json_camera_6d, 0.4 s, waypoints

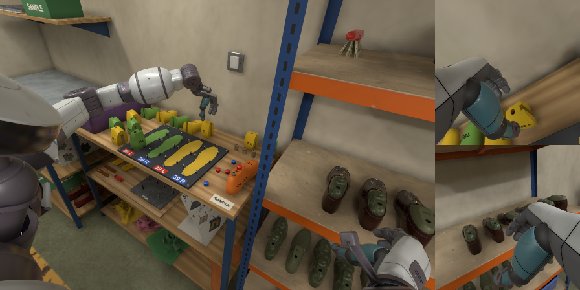R 309 211 477, -1 20 98, 97 -23 5, 79, tips 21 8 153, 30 108 155, 6 108 154. L -50 -160 1169, -5 83 56, -53 45 -72, 67, tips 21 -14 153, 30 -102 155, 6 -102 154. Base. Camera 1514, 4 -82 -57
{"right": {"position": [0.309, 0.211, 0.477], "rotation": [-0.232, -0.954, 0.189, 0.973, -0.226, 0.053], "gripper": 0.079, "thumb": [0.021, 0.008, 0.153], "index": [0.030, 0.108, 0.155], "middle": [0.006, 0.108, 0.154]}, "left": {"position": [-0.050, -0.160, 1.169], "rotation": [0.845, 0.332, -0.418, -0.532, 0.451, -0.717], "gripper": 0.067, "thumb": [0.021, -0.014, 0.153], "index": [0.030, -0.102, 0.155], "middle": [0.006, -0.102, 0.154]}, "base": [0.000, 0.000, 0.000]}

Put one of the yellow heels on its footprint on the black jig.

{"right": {"position": [0.308, 0.211, 0.476], "rotation": [-0.233, -0.954, 0.187, 0.973, -0.227, 0.053], "gripper": 0.080, "thumb": [0.022, 0.008, 0.153], "index": [0.030, 0.108, 0.155], "middle": [0.006, 0.108, 0.154]}, "left": {"position": [-0.051, -0.116, 1.202], "rotation": [0.844, 0.329, -0.423, -0.535, 0.458, -0.711], "gripper": 0.068, "thumb": [0.021, -0.014, 0.153], "index": [0.030, -0.102, 0.155], "middle": [0.006, -0.102, 0.154]}, "base": [0.000, 0.000, 0.000]}
